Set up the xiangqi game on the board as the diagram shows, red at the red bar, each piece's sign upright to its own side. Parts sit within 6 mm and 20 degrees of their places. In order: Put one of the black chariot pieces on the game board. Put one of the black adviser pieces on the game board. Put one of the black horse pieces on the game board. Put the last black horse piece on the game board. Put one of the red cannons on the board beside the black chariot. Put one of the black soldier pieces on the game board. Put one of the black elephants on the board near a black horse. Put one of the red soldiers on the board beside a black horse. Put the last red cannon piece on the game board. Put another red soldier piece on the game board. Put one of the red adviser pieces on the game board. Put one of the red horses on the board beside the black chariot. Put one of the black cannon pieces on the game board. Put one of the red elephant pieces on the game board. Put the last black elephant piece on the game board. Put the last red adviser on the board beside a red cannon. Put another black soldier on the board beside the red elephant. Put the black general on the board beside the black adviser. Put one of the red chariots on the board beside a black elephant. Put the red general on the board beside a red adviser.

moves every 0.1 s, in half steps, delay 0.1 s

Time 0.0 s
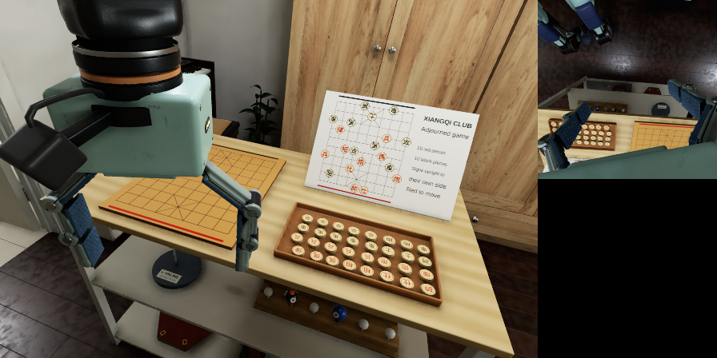C534 R478559300500600500400500498138e531452240

hold
B501501500
B502503499
B504506497
B506509495
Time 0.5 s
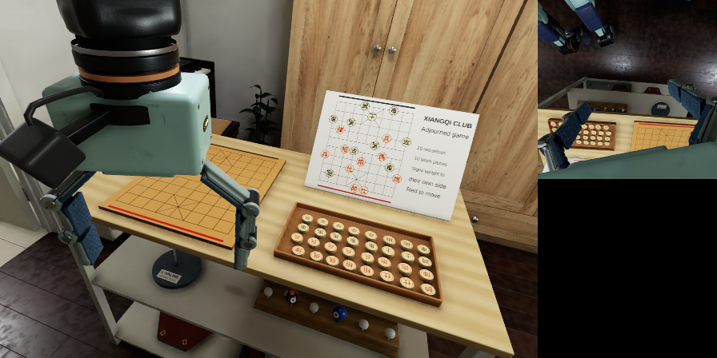C534 R478559301500600500400500498138e530452241

B508513494
B510516493
B512518492
B513521490
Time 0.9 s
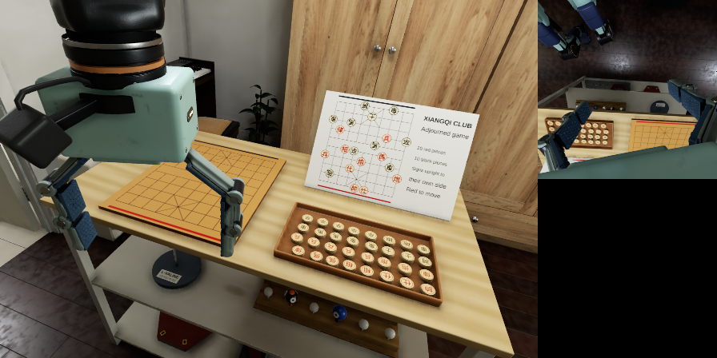C534 R474559305500600500400500499138e525452244

B515524489
B517526488
B518528487
B520530486
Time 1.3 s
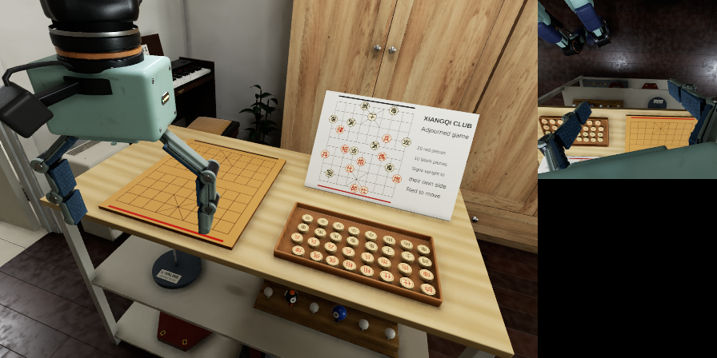C534 R467559313500600500400500503138e516452251

B521531486
B521533485
B522535484
B524536483
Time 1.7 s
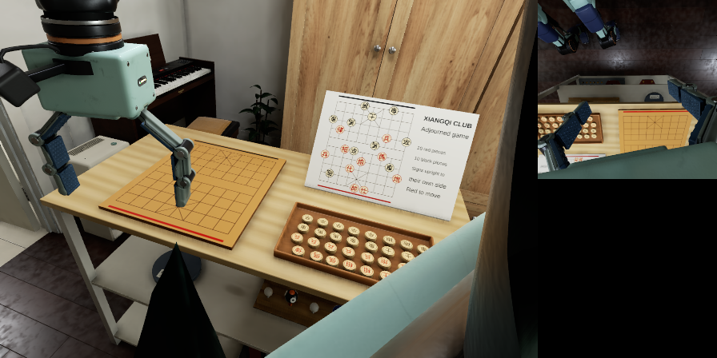C534 R456559327500600500400500508138e504452261

B525537483
B525538482
B525539482
B525539482
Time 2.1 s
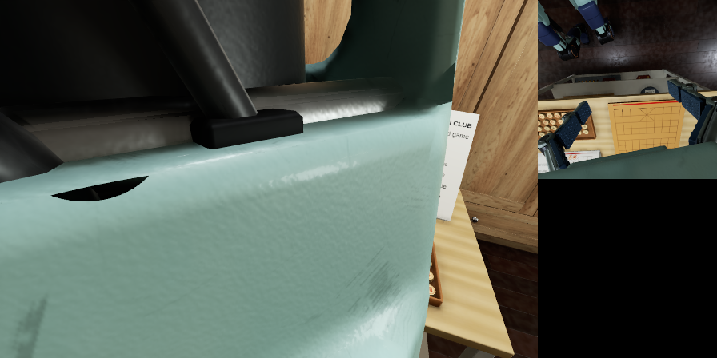C534 R445559343500600500401500513138e490452274

B525538483
B525538483
B524537483
B524537482
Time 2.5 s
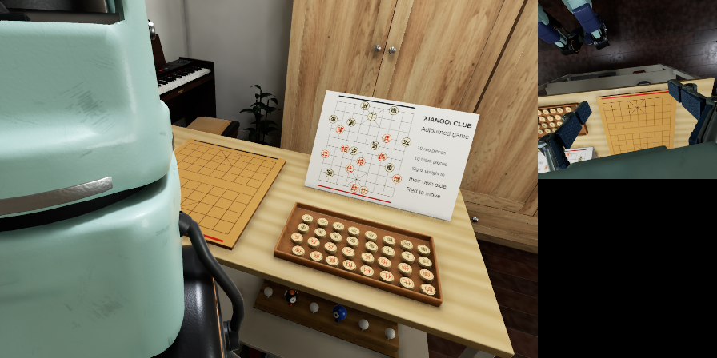C534 R435559359500600500402500519138e476452287

B523535483
B523534484
B522533485
B520531486
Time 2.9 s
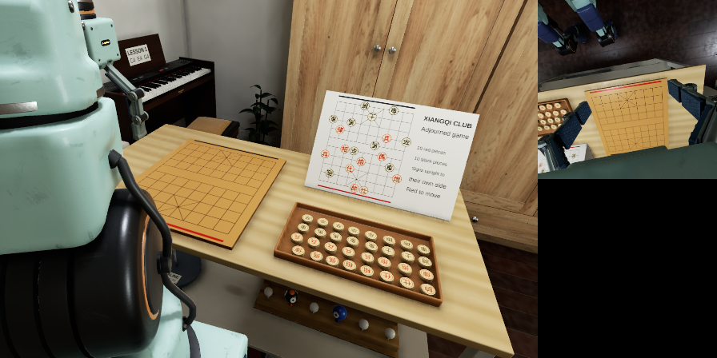C534 R427559374500600500403500524138e464452301

B519529487
B518527487
B516525488
B515523490
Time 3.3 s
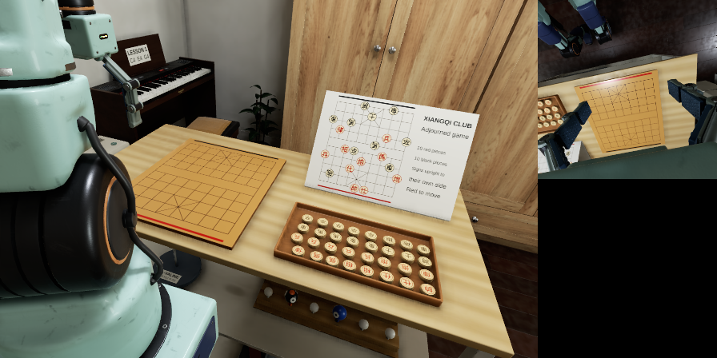C534 R421559387500600500404500527138e455452313

B513520491
B511517492
B509514493
B507511495
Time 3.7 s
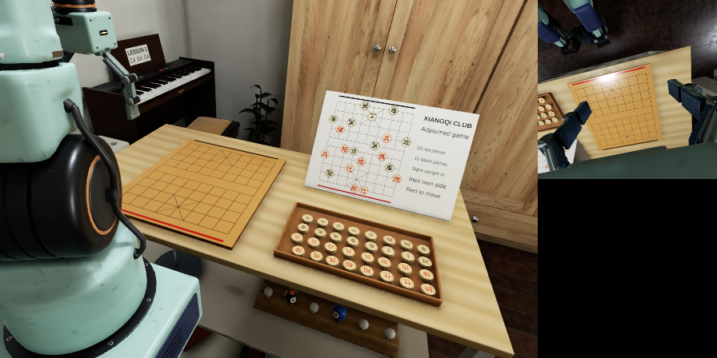C534 R418559395500600500405500530138e448452321

B505508497
B503505498
hold
hold
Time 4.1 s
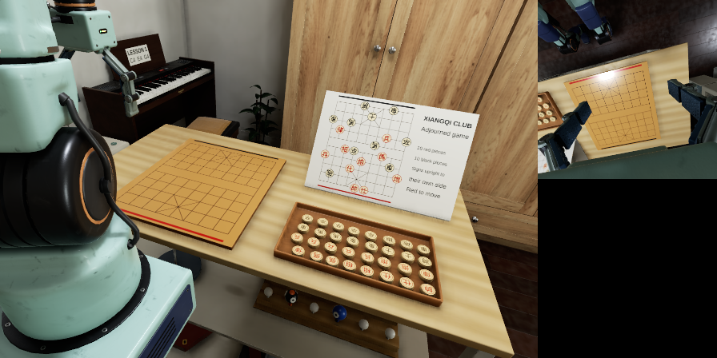C534 R416559398500600500405500531138e446452324

hold
R522504496
R545508492500502500500
R566510486500504500500
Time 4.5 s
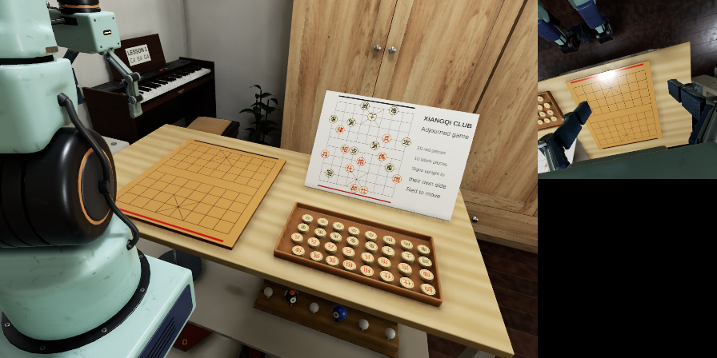C534 R420560398500600500405500531138e446452324

R581512484500506500500
R600516482500506500500
R612518480500506500500
R618518479499506499500
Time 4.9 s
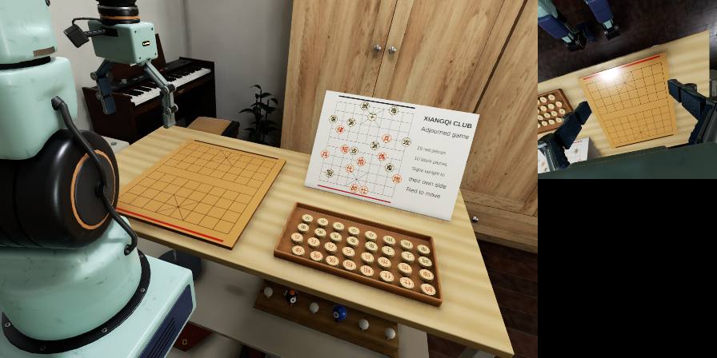C534 R439563394499600500406499535138e449451319

R618518479499508499500
R616518478500508497500
R618520477500506497500
R619520478500506497500
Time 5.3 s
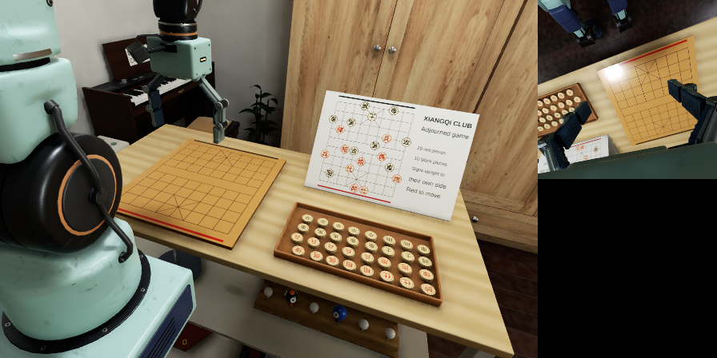C534 R465567390499600500408499540138e452451316

R618520479500506497500
R616518478500506497500
R616520478500508497500
R619520478500508497500
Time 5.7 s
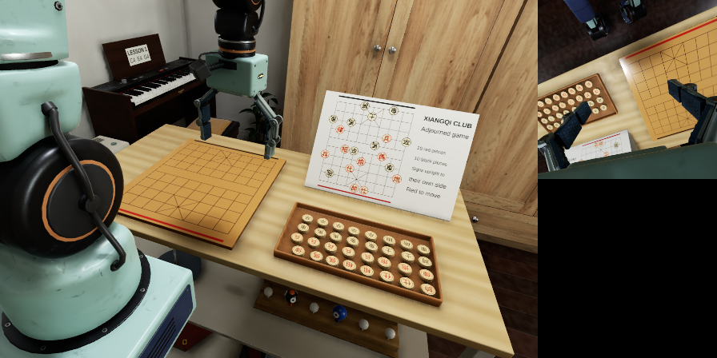C534 R490571385499600500410499544138e457452320

R619522481499506499500
R618522479499506499500
R615522480500506497500
R615524480503506497500
